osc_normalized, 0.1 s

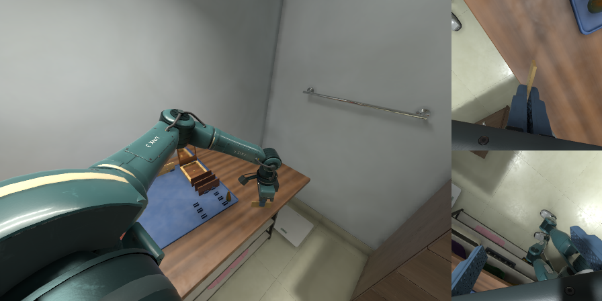R 370 -278 419, -1 -1 -100, -76 -65 1, 110. L 507 217 99, 0 0 -100, 81 59 0, 3. Base. Head 40 34. Camera 98 57 624, 63 53 -56, 64 -77 0

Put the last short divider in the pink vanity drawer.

[0.000, 0.000, 0.000, 0.000, 0.000, 0.000, -1.00, 0.000, 0.000, 0.000, 0.000, 0.000, 0.000, 1.00, -0.039, 0.003, 0.038, 0.000, 0.000]
